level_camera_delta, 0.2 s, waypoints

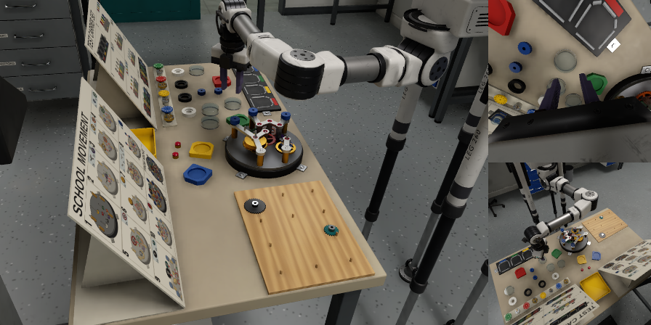R -11 624 1184, 1 100 0, 90 -1 -44, 37. Base. Camera 702, 3 61 79, 100 -4 0

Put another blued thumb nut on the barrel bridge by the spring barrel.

R486511533500445500500 B500500500
